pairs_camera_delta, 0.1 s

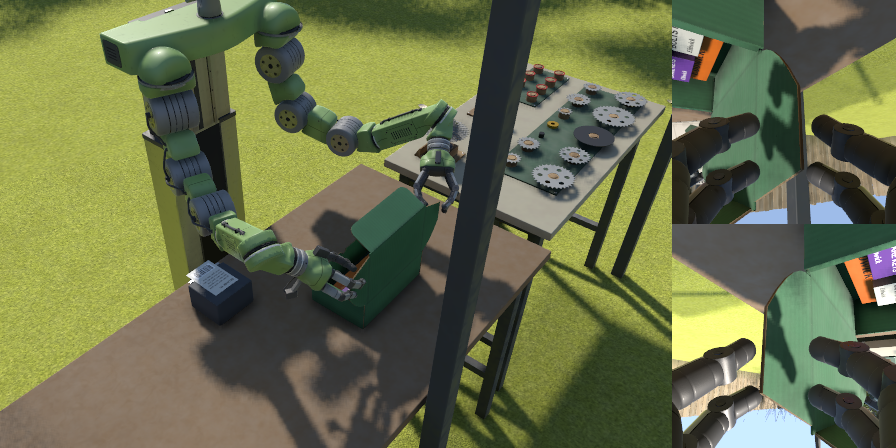R 35 129 1462, 75 29 59, -37 -55 75, 34, tips 18 -26 146, 18 25 146, -18 25 146, -18 -24 146. L 259 -48 1684, -10 96 -25, 99 6 -14, 33, tips 18 25 146, 18 -24 146, -18 -25 146, -18 24 146. Base. Camera 2002, 1 -78 -63

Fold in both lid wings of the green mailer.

R: position x=+8 y=+2 z=+17 rotation rx=+0.0 ry=+0.1 rz=+0.0 grip=-11 thumb thumb_x=+0 thumb_y=+8 thumb_z=-2 index index_x=+0 index_y=-11 index_z=-3 middle middle_x=+0 middle_y=-11 middle_z=-3 ring ring_x=+0 ring_y=+11 ring_z=-3 | L: position x=-10 y=+15 z=-1 rotation rx=-0.1 ry=-0.2 rz=-0.4 grip=-4 thumb thumb_x=+0 thumb_y=-3 thumb_z=+0 index index_x=+0 index_y=+4 index_z=+0 middle middle_x=+0 middle_y=+3 middle_z=+0 ring ring_x=+0 ring_y=-3 ring_z=+0 | base forward=+0 left=+0 turn_left=+0.0
